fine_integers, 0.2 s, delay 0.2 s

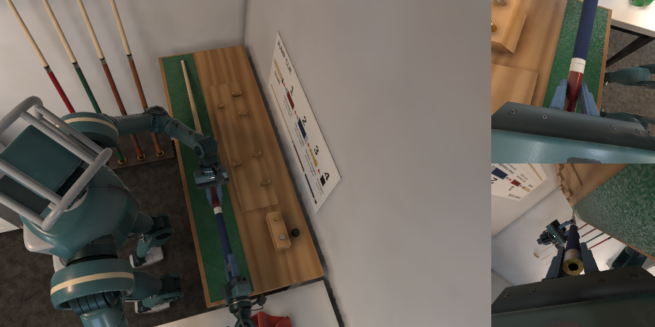R 393 -189 116, 1 99 -11, -33 -10 -94, 28. L 394 27 95, 0 -58 -81, -100 0 0, 24. Base. Camera 325 -412 1217, 16 44 -88, 97 -25 5
39302,-18860,11576,-16619,2924,2477,2768,39381,2720,9510,18641,-18721,5992,2383,0,0,0

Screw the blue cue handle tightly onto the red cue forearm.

39165,-18633,11631,-14124,10684,9674,0,39418,2648,9608,18672,-18683,6086,68,-22,24,2
